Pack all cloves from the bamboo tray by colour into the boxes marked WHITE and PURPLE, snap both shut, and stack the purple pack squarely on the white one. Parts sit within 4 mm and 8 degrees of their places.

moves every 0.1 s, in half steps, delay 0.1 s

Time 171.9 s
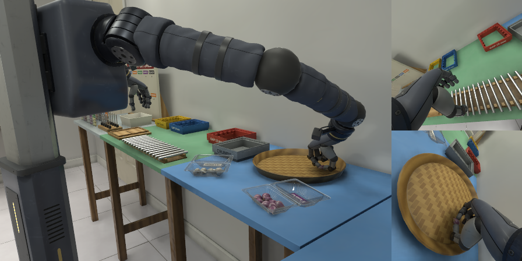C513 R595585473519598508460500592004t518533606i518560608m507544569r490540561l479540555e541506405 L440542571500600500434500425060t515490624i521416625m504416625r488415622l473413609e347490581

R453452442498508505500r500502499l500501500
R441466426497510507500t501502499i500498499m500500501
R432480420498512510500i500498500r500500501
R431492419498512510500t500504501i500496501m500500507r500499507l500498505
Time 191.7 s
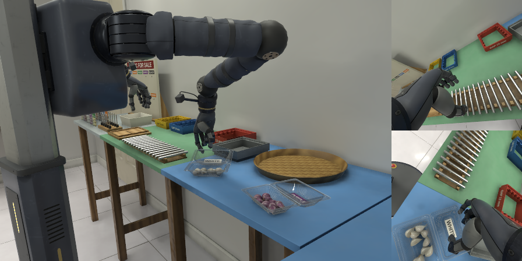C513 R507574507520588457463547580039t515510615i515584616m507544574r490540566l478539560e547488448 L440542571500600500434500425060t515490624i521416625m504416625r488415622l473413609e347490581

R500472491500480500500
R500472489502480501500
R501474487502480501500
R500474485500480500500
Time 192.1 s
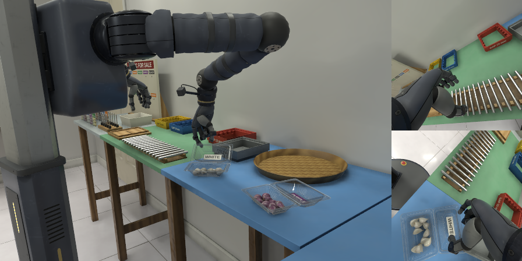C513 R507568506526589462451546574039t515510615i515584616m507544574r490540566l478539560e548484446 L440542571500600500434500425060t515490624i521416625m504416625r488415622l473413609e347490581

R498476484499480502500
R498478484501480503500
R497480481502480501500
R497484477500480500500
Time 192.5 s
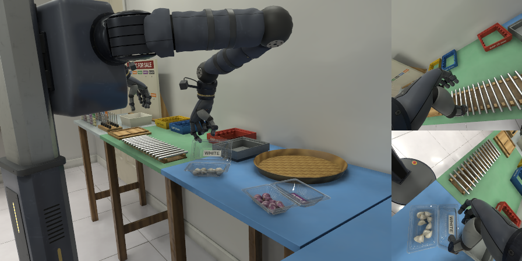C513 R507563503531589467440545566039t515510615i515584616m507544574r490540566l478539560e548481442 L440542571500600500434500425060t515490624i521416625m504416625r488415622l473413609e347490581

R497486477499480502500
R497486477501480503500
R497488477501480503500
R496492474501480503500
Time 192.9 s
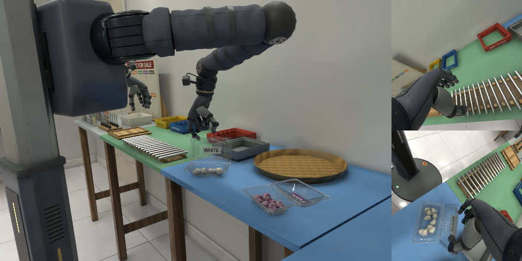C513 R507560498535590473430544556039t515510615i515584616m507544574r490540566l478539560e549480436 L440542571500600500434500425060t515490624i521416625m504416625r488415622l473413609e347490581

R498494475502480501500
R496496474501480503500
R496498474501482503500
R494500473501482503500e498496479
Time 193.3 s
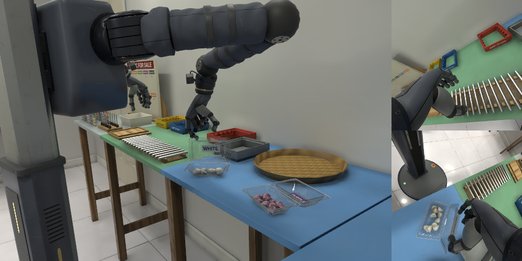C513 R506558493537591479421542545039t515510615i515584616m507544574r490540566l478539560e549480431 L440542571500600500434500425060t515490624i521416625m504416625r488415622l473413609e347490581

R496504474501480503500
R495506476501480503500
R495508476500480504500
R495510476500480504500
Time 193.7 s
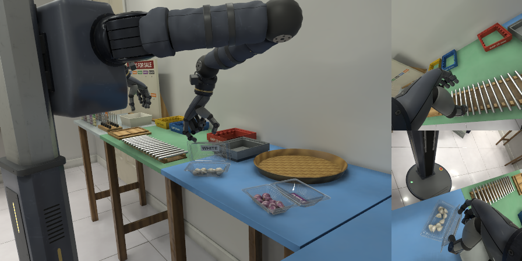C513 R505559487538592486415540533039t515510615i515584616m507544574r490540566l478539560e549480426 L440542571500600500434500425060t515490624i521416625m504416625r488415622l473413609e347490581

R494512478501480503500
R495516481501480503500
R495518481500480504500
R495518481500482504500
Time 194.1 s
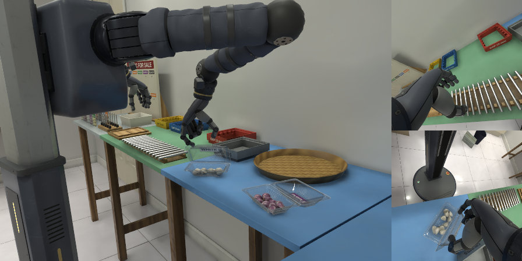C513 R504562483537593492410538520039t515510615i515584616m507544574r490540566l478539560e548482422 L440542571500600500434500425060t515490624i521416625m504416625r488415622l473413609e347490581

R497520481500482504500
R498522484500480504500
R497524488500480504500
R496526489500480504500
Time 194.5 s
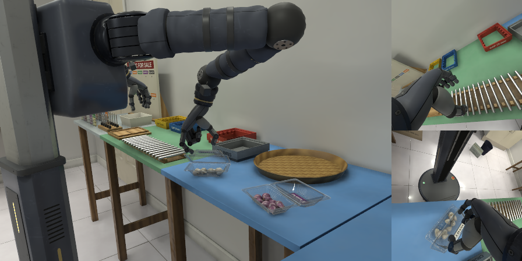C513 R503566479534594498406534506039t515510615i515584616m507544574r490540566l478539560e548484420 L440542571500600500434500425060t515490624i521416625m504416625r488415622l473413609e347490581

R498526490499480506500
R497526492499482506500e502506505
R498522495499484506500e502506505
R498514495500490509500e499502502
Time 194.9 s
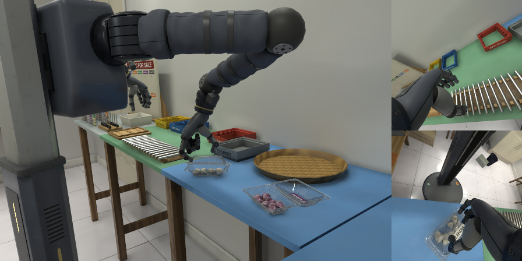C513 R502572477530595503405530492039t515510615i515584616m507544574r490540566l478539560e548486421 L440542571500600500434500425060t515490624i521416625m504416625r488415622l473413609e347490581

R499506497499496513500e499504493
R499500497499498513500
R499500497499500513500
R499502497497500512500
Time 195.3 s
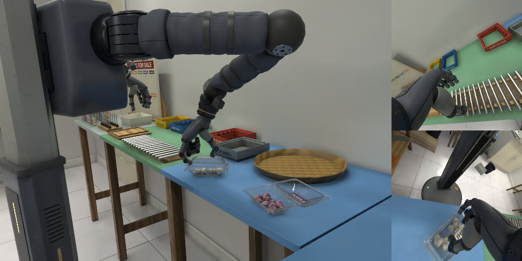C513 R501574476521598503403521487039t515510615i515584616m507544574r490540566l478539560e548488419 L440542571500600500434500425060t515490624i521416625m504416625r488415622l473413609e347490581

R499502497498498510500
R498502499499498508500
R500504500499500508500
R500506500499500506500
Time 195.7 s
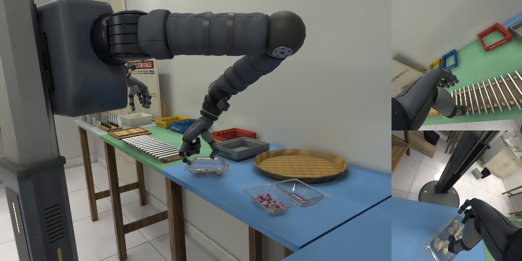C513 R501574476514599502402515486039t515510615i515584616m507544574r490540566l478539560e548488419 L440542571500600500434500425060t515490624i521416625m504416625r488415622l473413609e347490581

R501506498499500506500
hold
hold
R500510500
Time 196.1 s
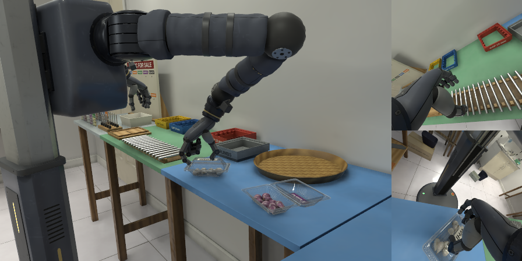C513 R501575476510599502402511486039t515509615i515584616m507544574r490540566l478539560e548489418 L440542571500600500434500425060t515490624i521416625m504416625r488415622l473413609e347490581

R500516500t500501500
R501520498
R501524498
hold
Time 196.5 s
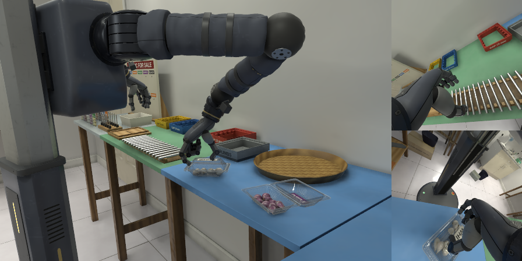C513 R501576476512599503402512486039t516510614i515584616m507544574r490540566l478539560e548489418 L440542571500600500434500425060t515490624i521416625m504416625r488415622l473413609e347490581

R501520498
Rt499500502
hold
R501514498t498500503
R501498498
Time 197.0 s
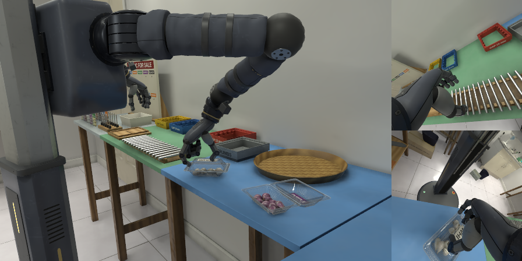C513 R501576476513599503402513486039t516510613i515584616m507544574r490540566l478539560e548489418 L440542571500600500434500425060t515490624i521416625m504416625r488415622l473413609e347490581

R503478497498502505500
R515468491499514502500e494482469
R523468482499526497500t501500499
R530480476500532496500
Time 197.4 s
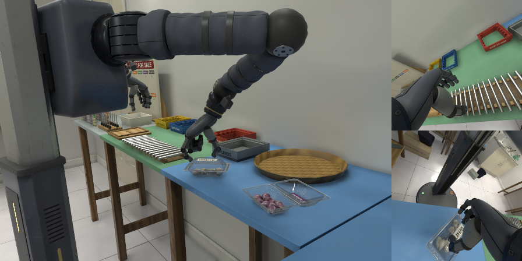C513 R503571475512599501401512493038t514510616i515584616m507544574r490540566l478539560e547487415 L440542571500600500434500425060t515490624i521416625m504416625r488415622l473413609e347490581

R533490475500536496500
R536498477500538496500
R536500477498536495500
R536500477499536493500
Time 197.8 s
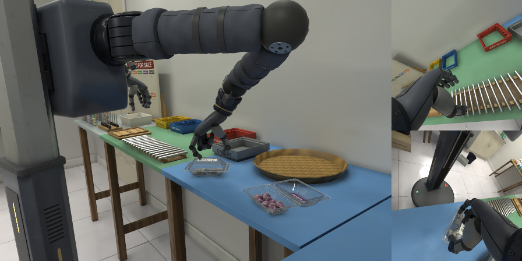C513 R511569469515599497403515520038t515510615i515584616m507544574r490540566l478539560e543486400 L440542571500600500434500425060t515490624i521416625m504416625r488415622l473413609e347490581

R536500477499536493500
R535500474496536494500
R535500474496536494500
R536500477498538495500
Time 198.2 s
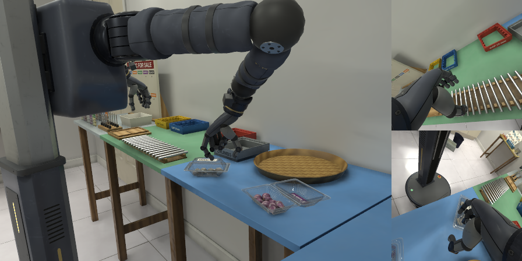C513 R520569463518598490415521548038t515510615i515584616m507544574r490540566l478539560e535486387 L440542571500600500434500425060t515490624i521416625m504416625r488415622l473413609e347490581

R536500477498538495500
R536500477496536494500
R536500477495536496500
R536502477495536496500
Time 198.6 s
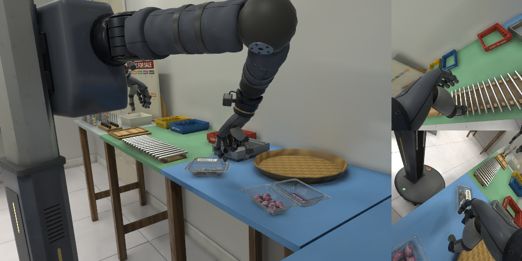C513 R527569458518597483430525568038t515510615i515584616m507544574r490540566l478539560e531486380 L440542571500600500434500425060t515490624i521416625m504416625r488415622l473413609e347490581

R537502475495536496500
R537500475495536496500
R536500477495536498500
R536500477493536497500
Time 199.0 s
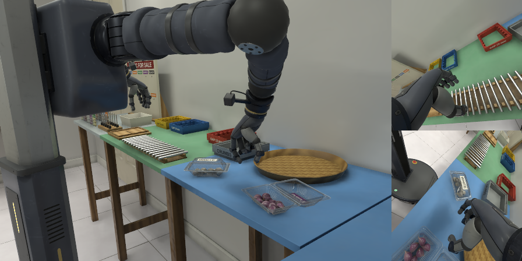C513 R535569452514596475452529583038t515510615i515584616m507544574r490540566l478539560e526486375 L440542571500600500434500425060t515490624i521416625m504416625r488415622l473413609e347490581

R539500476493538497500
R536500477495538498500
R536500477495536498500e485506489
R539500476495536498500e489508491
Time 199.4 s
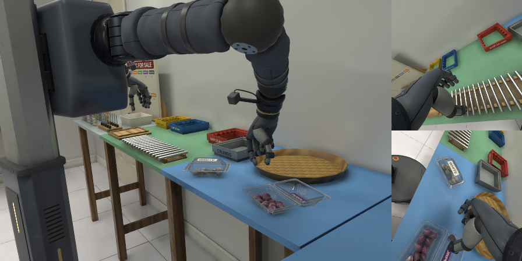C513 R543569446508594467478534592038t515510615i515584616m507544574r490540566l478539560e523486372 L440542571500600500434500425060t515490624i521416625m504416625r488415622l473413609e347490581

R539500476494536499500
R537502475494536499500
R539500476494536499500
R539500476494536499500
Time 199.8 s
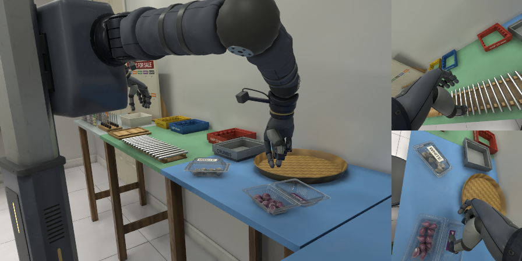C513 R551569441498593462504538592038t515510615i515584616m507544574r490540566l478539560e521487371 L440542571500600500434500425060t515490624i521416625m504416625r488415622l473413609e347490581

R537500475493536501500
R537500475493536501500
R539500476495536502500
R539500476495536502500
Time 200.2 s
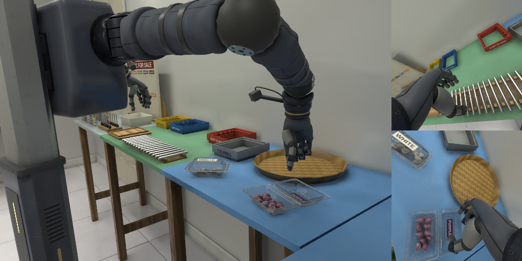C513 R559569435486591460529543586038t515510615i515584616m507544574r490540566l478539560e521487371 L440542571500600500434500425060t515490624i521416625m504416625r488415622l473413609e347490581

R537502475495536502500
R534502478496530500500
R528504482496524500500
R516508488497516501500
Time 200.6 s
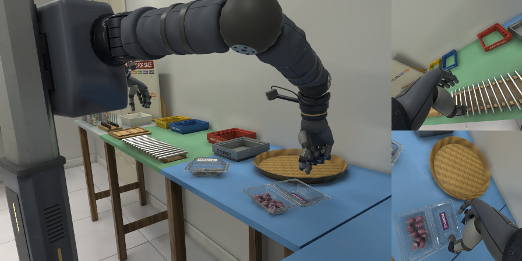C513 R567570430475589462549546575038t515510615i515584616m507544574r490540566l478539560e523486372 L440542571500600500434500425060t515490624i521416625m504416625r488415622l473413609e347490581

R509512495497508501500
R503510497498504499500
hold
hold
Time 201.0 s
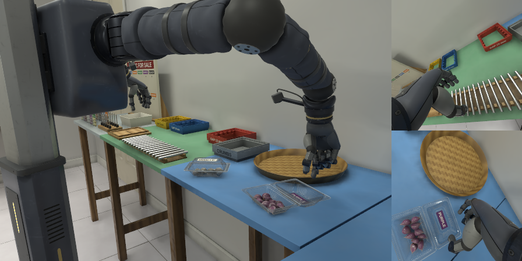C513 R568572429472588462553547570038t515510615i515584616m507544574r490540566l478539560e524486373 L440542571500600500434500425060t515490624i521416625m504416625r488415622l473413609e347490581

hold
R502516501
R502534501
R502538501
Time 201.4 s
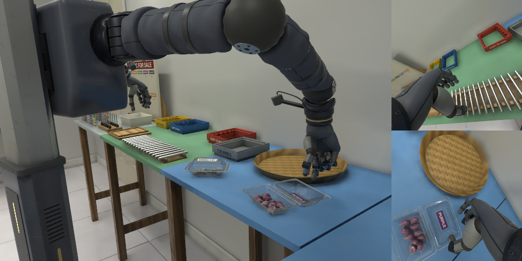C513 R568574429472588462553547571038t515510615i515584616m507544574r490540566l478539560e524486373 L440542571500600500434500425060t515490624i521416625m504416625r488415622l473413609e347490581

R500532500
R496524500
R490518498
R486506496
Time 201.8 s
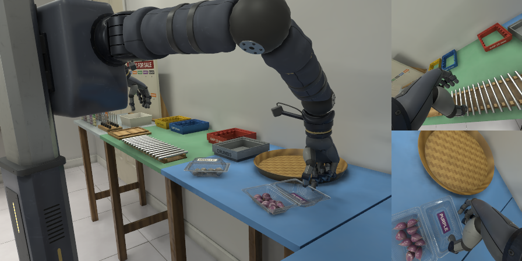C513 R568581429472588462553547571038t515510615i515584616m507544574r490540566l478539560e527486376 L440542571500600500434500425060t515490624i521416625m504416625r488415622l473413609e347490581

R485494495
R489482495
R496474498500496500500
R498474499500492500500e487504490
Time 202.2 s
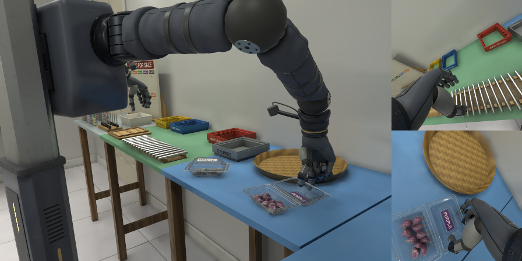C513 R565579428473588462553547571038t515510615i515584616m507544574r490540566l478539560e525486374 L440542571500600500434500425060t515490624i521416625m504416625r488415622l473413609e347490581

R499476502500490500500e487508490
R497476501500486500500
R496474500500482500500
R492472499499482502500
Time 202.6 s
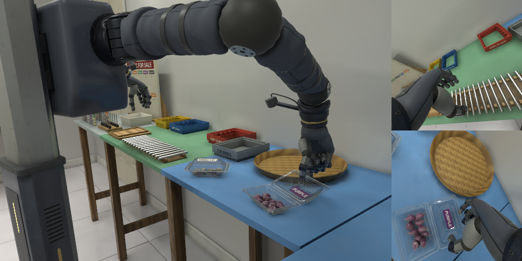C513 R565573428476589460546547576038t515510615i515584616m507544574r490540566l478539560e522487372 L440542571500600500434500425060t515490624i521416625m504416625r488415622l473413609e347490581

R492470499502482501500
R490472498502480501500
R486474496500480500500
R485478495500480500500
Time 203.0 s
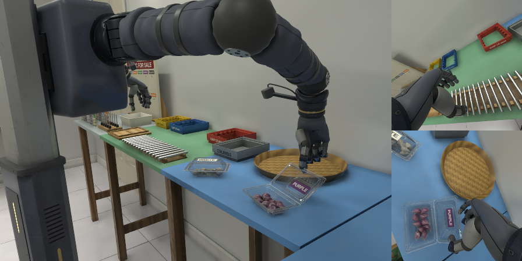C513 R563567428482589457534546582038t515510615i515584616m507544574r490540566l478539560e520487369 L440542571500600500434500425060t515490624i521416625m504416625r488415622l473413609e347490581

R484478497502480501500
R482480496502480501500
R480480496503480499500
R478482495501480498500
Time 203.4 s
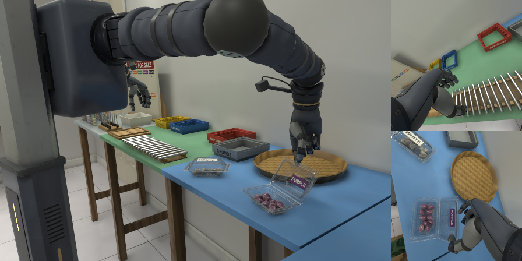C513 R560562427489589456521545587038t515510615i515584616m507544574r490540566l478539560e516487367 L440542571500600500434500425060t515490624i521416625m504416625r488415622l473413609e347490581

R478486495500480500500
R478488495502480501500
R478490495502480501500
R476492494502480501500
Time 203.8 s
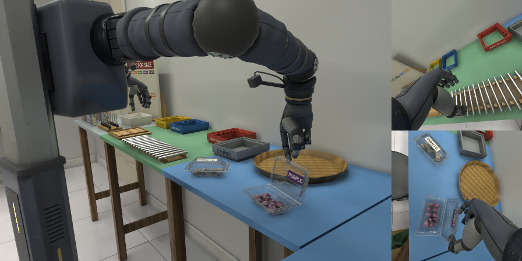C513 R555559426497590456508544590038t515510615i515584616m507544574r490540566l478539560e512487364 L440542571500600500434500425060t515490624i521416625m504416625r488415622l473413609e347490581

R475494493504482502500e481508489
R474496495504482502500e481510489
R474498495503480499500
R476502496503480499500
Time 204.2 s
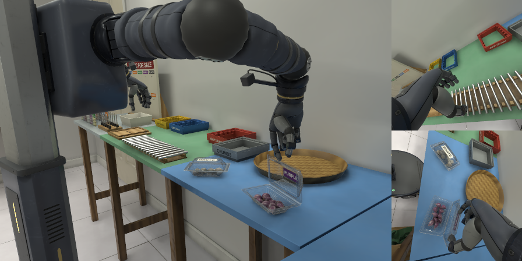C513 R550558424503591458494542591038t515510615i515584616m507544574r490540566l478539560e508489361 L440542571500600500434500425060t515490624i521416625m504416625r488415622l473413609e347490581

R476504494504480502500
R476506494504480502500
R476508496504480502500
R476512496504480502500
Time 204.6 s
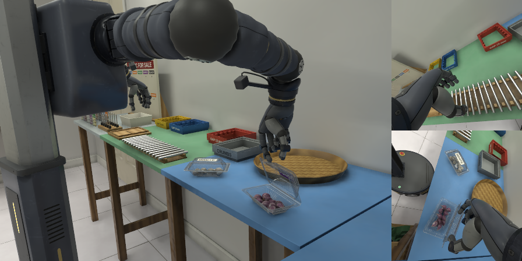C513 R545559423509592461480540590038t515510615i515584616m507544574r490540566l478539560e504489359 L440542571500600500434500425060t515490624i521416625m504416625r488415622l473413609e347490581

R476514496504482502500
R477514497504482502500
R481516498504480502500e491508496
R481520498504480502500e495504498
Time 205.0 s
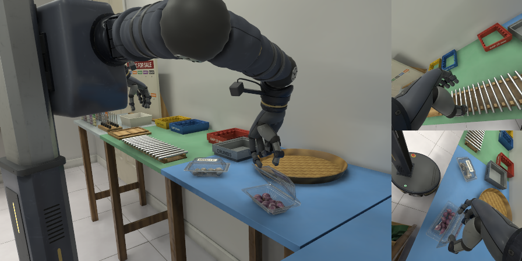C513 R540562423513593466467537587038t515510615i515584616m507544574r490540566l478539560e501488358 L440542571500600500434500425060t515490624i521416625m504416625r488415622l473413609e347490581

R483520499504480502500e498498499
R484522497504480502500e498500499
R485524500505482502500e503502503
R487526501505482504500e505502502
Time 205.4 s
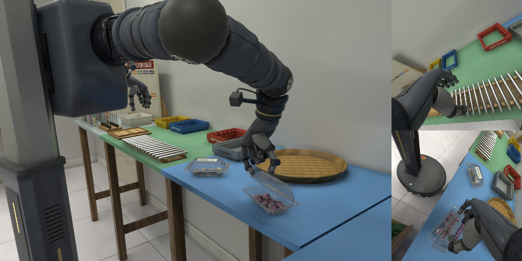C513 R537567423517594471453534582038t515510615i515584616m507544574r490540566l478539560e501489357 L440542571500600500434500425060t515490624i521416625m504416625r488415622l473413609e347490581

R490526502505480502500
R493524501505482502500
R493522501505486504500
R495512502507490505500
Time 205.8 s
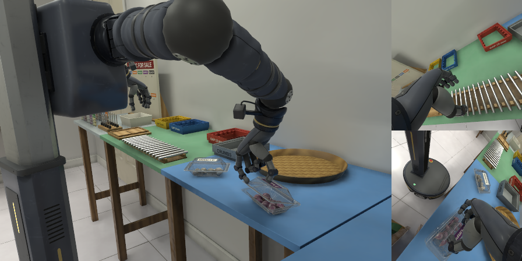C513 R534573423518596477441529575038t515510615i515584616m507544574r490540566l478539560e503489358 L440542571500600500434500425060t515490624i521416625m504416625r488415622l473413609e347490581

R496504500509496508500
R497500501509498508500
R497502501509498508500
R496502498509500508500
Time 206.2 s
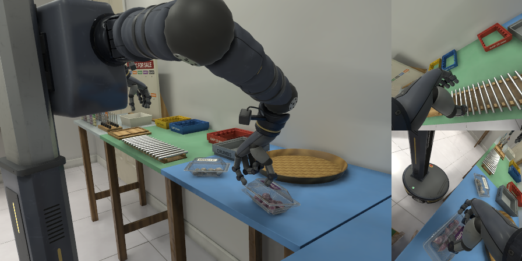C513 R533574424514598484437521575038t515510615i515584616m507544574r490540566l478539560e503489358 L440542571500600500434500425060t515490624i521416625m504416625r488415622l473413609e347490581

R496502498508500506500
R498504499507500505500
R500504500507500505500
R500506500505500504500
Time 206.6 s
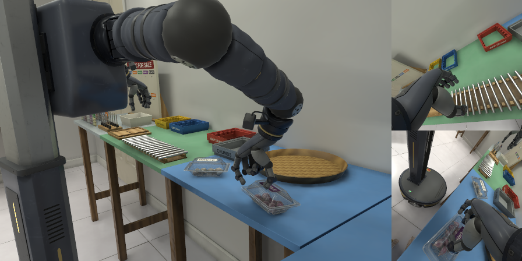C513 R533575424509599490437514576039t515510615i515584616m507544574r490540566l478539560e502490358 L440542571500600500434500425060t515490624i521416625m504416625r488415622l473413609e347490581

R500506500505500504500
hold
hold
R501512498
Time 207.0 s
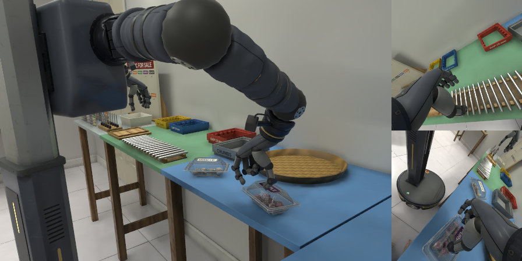C513 R533575424507599492436511576039t515510615i515584616m507544574r490540566l478539560e502491358 L440542571500600500434500425060t515490624i521416625m504416625r488415622l473413609e347490581

R501518498t499500500
R500520500
R500520500
R501522498t499499501
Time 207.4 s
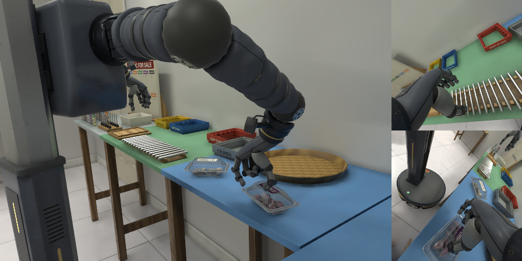C513 R533576424508599491437512576039t516510614i515584616m507544574r490540566l478539560e503491358 L440542571500600500434500425060t515490624i521416625m504416625r488415622l473413609e347490581

hold
hold
R501498498e495506498
R503480499502496505500t499500503e489510495
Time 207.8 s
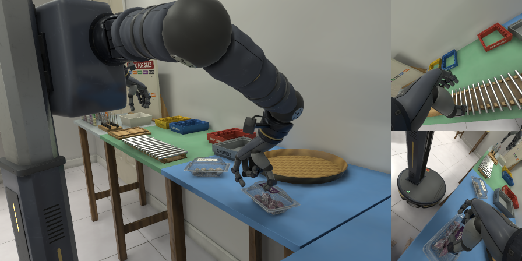C513 R532576424509599491436512576039t515510614i515584616m507544574r490540566l478539560e502491358 L440542571500600500434500425060t515490624i521416625m504416625r488415622l473413609e347490581

R507468499504488506500e496506498
R505464498503476503500t500501500e509496504
R504476500503468503500
R509490500503466503500
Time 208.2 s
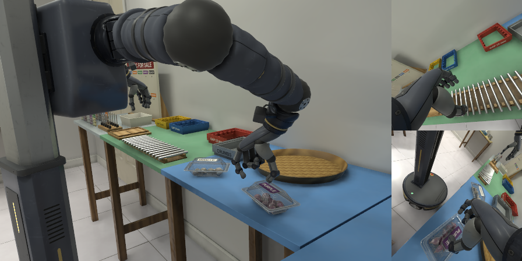C513 R534570424507600494427510568039t515510616i515584616m507544574r490540566l478539560e502491358 L440542571500600500434500425060t515490624i521416625m504416625r488415622l473413609e347490581

R512498497501464503500
R511500496501464503500
R508500497501464503500
R508498497501464503500
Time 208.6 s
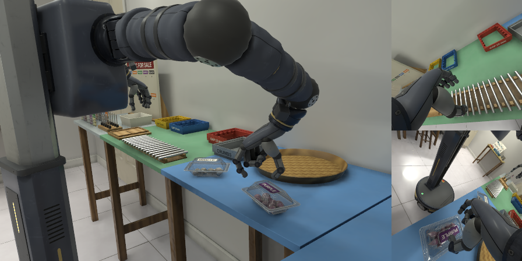C513 R536569423506600497411507546038t515510615i515584616m507544574r490540566l478539560e509490362 L440542571500600500434500425060t515490624i521416625m504416625r488415622l473413609e347490581

R510500498501464503500
R510500498500464504500
R510500498500464504500
R510500498501464503500
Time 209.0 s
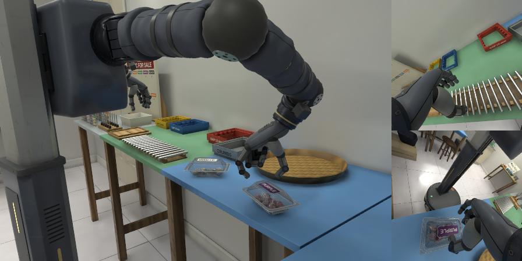C513 R538569423504600500402504520038t515510615i515584616m507544574r490540566l478539560e516489366 L440542571500600500434500425060t515490624i521416625m504416625r488415622l473413609e347490581

R510500498499464502500
R510500498499464502500
R510502498498466504500
R509504500498468504500
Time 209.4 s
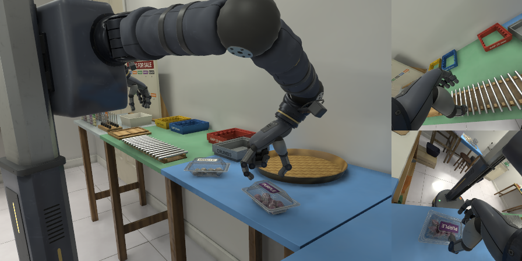C513 R540569422502600501400502492038t515510615i515584616m507544574r490540566l478539560e522487371 L440542571500600500434500425060t515490624i521416625m504416625r488415622l473413609e347490581

R507506499499470502500
R505506498499476502500
R503510497499484502500
R503514499500490500500
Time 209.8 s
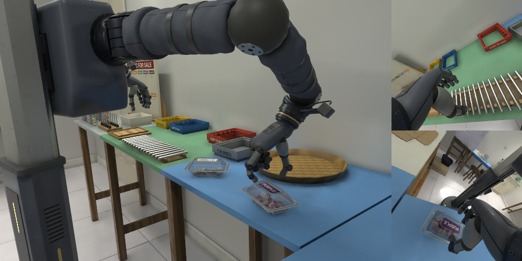C513 R541570422500600500404500472038t515510615i515584616m507544574r490540566l478539560e526487375 L440542571500600500434500425060t515490624i521416625m504416625r488415622l473413609e347490581

R502510501
R500502500500498500500
R500500500
hold
hold
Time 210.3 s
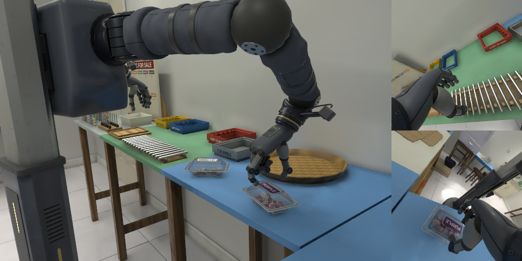C513 R542572422500600500405500468038t515510615i515584616m507544574r490540566l478539560e527487377 L440542571500600500434500425060t515490624i521416625m504416625r488415622l473413609e347490581

Rt501498502i500503503m499500505
Rt502491507i502510508m499503521r500498512l501499504
Rt501485508i504517508m498524542r498509538l501501526
Rt496482505i505517504m498554543r497539553l497524546
Rt500488502i504509501m499551527r496564539l492560537
